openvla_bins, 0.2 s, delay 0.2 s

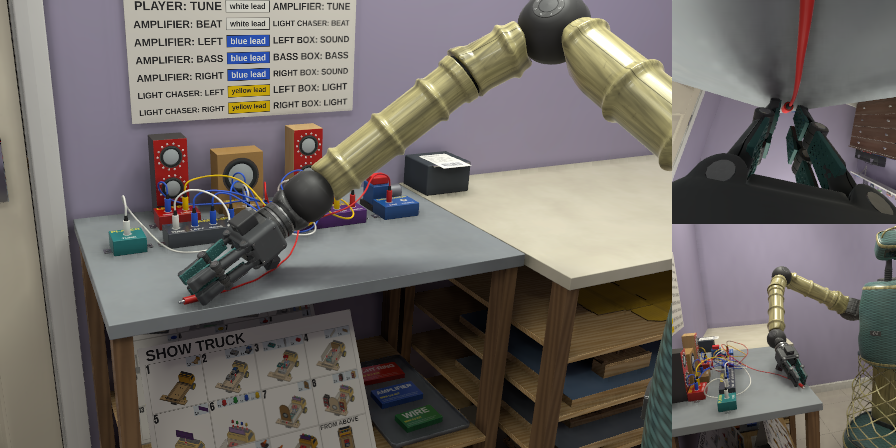R -214 93 1112, -73 60 -33, 58 29 -76, 20. Base. Camera 503, 3 -94 -34

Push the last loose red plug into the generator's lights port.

129 128 129 127 128 127 22 128 128 128
